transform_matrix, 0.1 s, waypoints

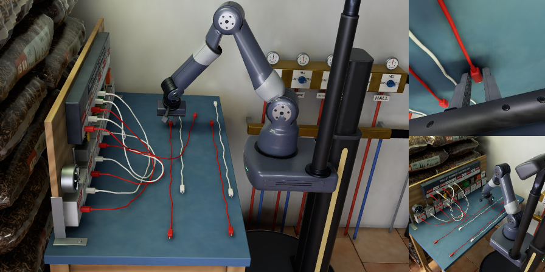R 458 -208 17, 1 -50 -87, 100 3 0, 22. Base. Camera 448 1558 900, -7 -88 -47, -100 4 6
matrix: -0.023 1.000 0.013 0.458 0.865 0.026 -0.502 -0.208 -0.502 0.000 -0.865 0.017; gripper: 0.022
base: 0.000 0.000 0.000

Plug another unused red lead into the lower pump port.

matrix: -0.019 1.000 0.013 0.459 0.866 0.023 -0.500 -0.208 -0.501 0.002 -0.866 0.018; gripper: 0.000
